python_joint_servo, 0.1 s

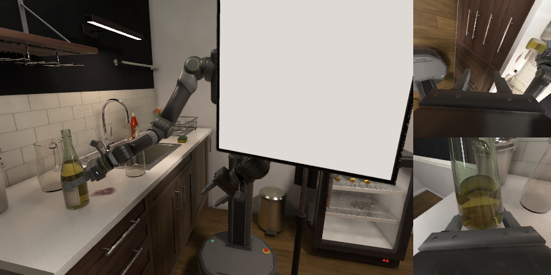R joints 21 23 61 -40 -48 -105, 634 -554 1008, 56 -72 -41, -79 -61 0, 77. L joints 34 -7 53 43 -86 17, 548 -37 971, -14 -71 -69, 20 -70 68, 55. Torso joints 936. Camera 1213 131 1359, -94 -26 -24, -26 96 -1
right.servo_j([0.369, 0.404, 1.071, -0.694, -0.840, -1.826])
right.gripper.move(0.077)
left.servo_j([0.601, -0.124, 0.918, 0.750, -1.502, 0.291])
left.gripper.move(0.055)
torso.move(0.936)

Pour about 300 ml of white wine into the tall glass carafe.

right.servo_j([0.370, 0.406, 1.070, -0.691, -0.840, -1.828])
right.gripper.move(0.067)
